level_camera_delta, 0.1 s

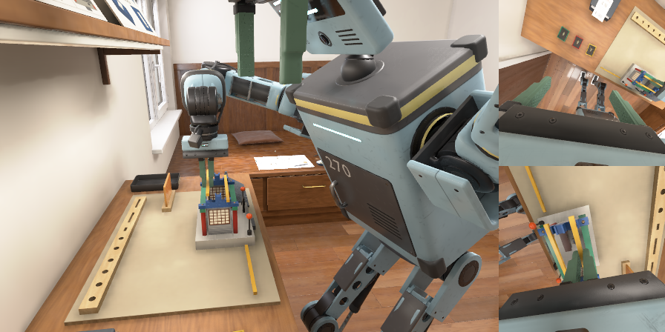R -114 318 773, 0 100 -1, -99 0 -11, 7. L 17 18 376, 0 100 0, -37 0 93, 110. Base. Camera 478, -1 34 94, 100 2 0

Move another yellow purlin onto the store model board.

R495472466500500500493 L500500500 B500500500
